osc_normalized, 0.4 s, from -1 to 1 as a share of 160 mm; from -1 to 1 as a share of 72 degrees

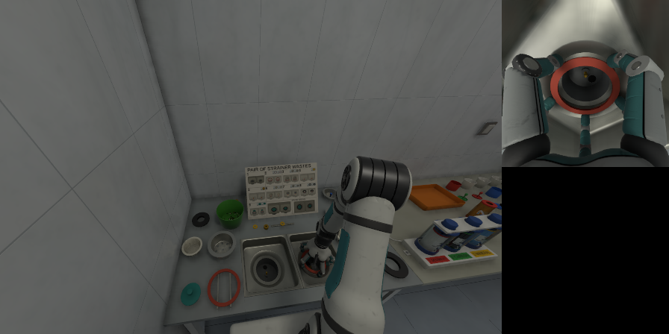R 403 -186 800, 0 0 -100, 100 -6 0, 112, tips 0 -64 146, 61 -20 147, 38 51 146, -38 52 147, -61 -20 146. Base. Camera 30 174 1649, 82 -10 -57, -13 -99 0

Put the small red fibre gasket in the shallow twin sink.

[0.000, 0.001, 0.021, 0.000, 0.000, 0.000, -0.47, 0.000, -0.014, 0.000, 0.014, -0.014, 0.000, 0.015, 0.011, 0.000, -0.013, 0.023, 0.000, -0.019, -0.002, 0.000, 0.000, 0.000, 0.000]
